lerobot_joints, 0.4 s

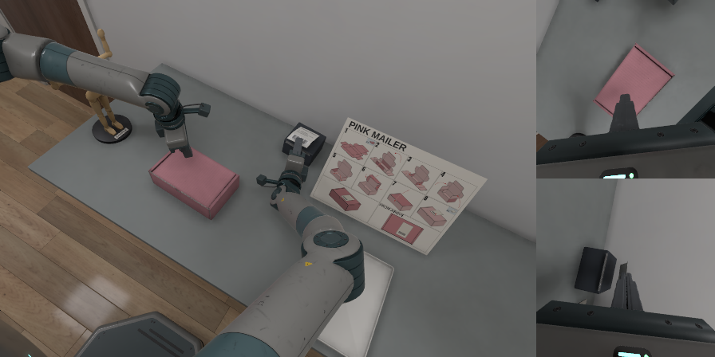R joints 69 19 -121 59 -43 -42 58, 895 -130 138, 95 28 -17, 17 5 98, 0. L joints 78 30 -94 99 68 -78 26, 638 120 183, 17 0 -99, -71 -69 -12, 0. Torso joints 826. Base. Camera 239 -290 918, 51 19 -84, 48 -87 10
{"right_j1.pos": 68.6, "right_j2.pos": 19.2, "right_j3.pos": -121.1, "right_j4.pos": 58.9, "right_j5.pos": -43.4, "right_j6.pos": -41.6, "right_j7.pos": 57.5, "right_grip.pos": 0, "left_j1.pos": 77.7, "left_j2.pos": 29.8, "left_j3.pos": -94.2, "left_j4.pos": 99.1, "left_j5.pos": 68.1, "left_j6.pos": -78.2, "left_j7.pos": 26.0, "left_grip.pos": 0, "t1.pos": 826.2, "forward.pos": 0.0, "left.pos": 0.0, "turn_left.pos": 0.0}

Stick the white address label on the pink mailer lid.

{"right_j1.pos": 68.9, "right_j2.pos": 19.9, "right_j3.pos": -121.1, "right_j4.pos": 63.2, "right_j5.pos": -41.1, "right_j6.pos": -44.2, "right_j7.pos": 54.0, "right_grip.pos": 0, "left_j1.pos": 77.6, "left_j2.pos": 31.4, "left_j3.pos": -94.1, "left_j4.pos": 97.7, "left_j5.pos": 68.6, "left_j6.pos": -77.2, "left_j7.pos": 22.9, "left_grip.pos": 0, "t1.pos": 826.3, "forward.pos": 0.0, "left.pos": 0.0, "turn_left.pos": 0.0}
